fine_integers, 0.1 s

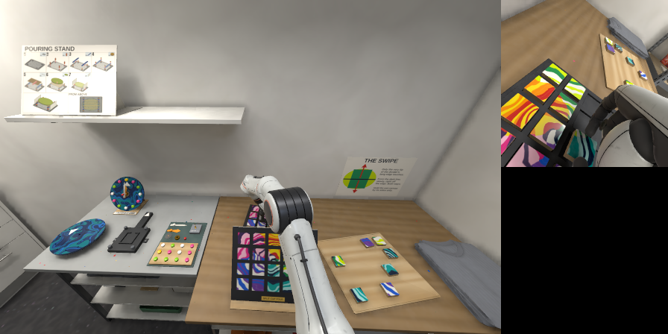R 684 58 43, -1 8 -100, -20 -98 -7, 23, tips 24 36 155, 24 97 157, 9 64 89, -15 60 80, -31 59 72. Base. Camera 33 160 792, 87 2 -50, 3 -100 0
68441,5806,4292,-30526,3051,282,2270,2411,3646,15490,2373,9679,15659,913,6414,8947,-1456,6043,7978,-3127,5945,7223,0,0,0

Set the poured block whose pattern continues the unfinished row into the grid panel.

68427,5782,3802,-30499,3054,288,764,2419,4548,15160,2488,8770,15337,915,6420,8944,-1488,6081,7961,-3062,5942,7206,15,-18,1
